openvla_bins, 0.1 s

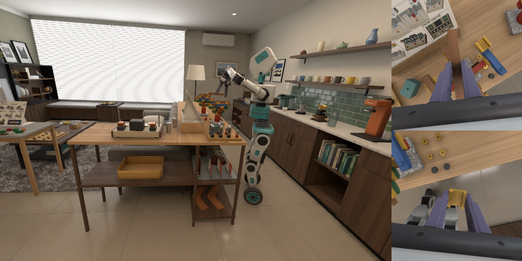R 355 -410 2047, -4 95 31, 30 -28 91, 33. L 218 -394 1811, -44 81 40, 30 -28 91, 19. Base. Camera 517, 5 -95 -31

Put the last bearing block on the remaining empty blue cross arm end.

124 130 122 128 123 126 41 128 125 123 128 128 128 16 128 128 128
